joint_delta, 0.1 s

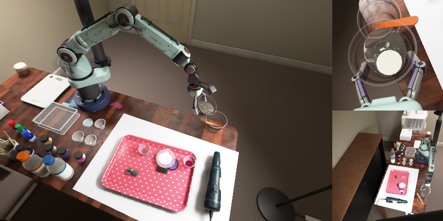R joints -60 54 -9 76 1 31 -156, 336 431 103, 30 20 -93, 53 -85 0, 70. Camera 712 84 696, -56 27 -79, 42 91 1

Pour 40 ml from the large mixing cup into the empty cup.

R518521510435481593499497
